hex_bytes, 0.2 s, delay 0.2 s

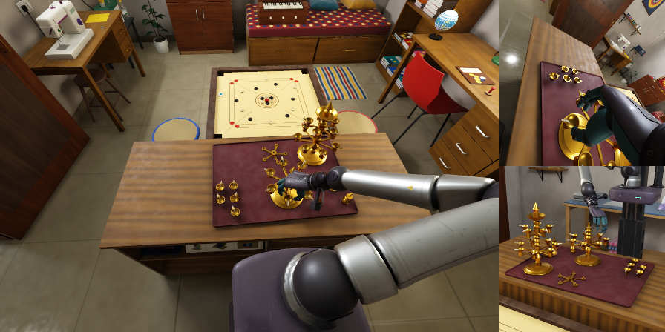R 153 757 403, -6 100 3, -86 -7 51, 41, tips 15 19 124, 24 75 125, 6 75 125, -10 40 66, -21 39 59. Base. Head -6 54. Camera 1710, 0 81 58, 100 0 0

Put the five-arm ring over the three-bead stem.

7D183475E8078394BF923800800800800800800800800800800800800800800800800800800800800
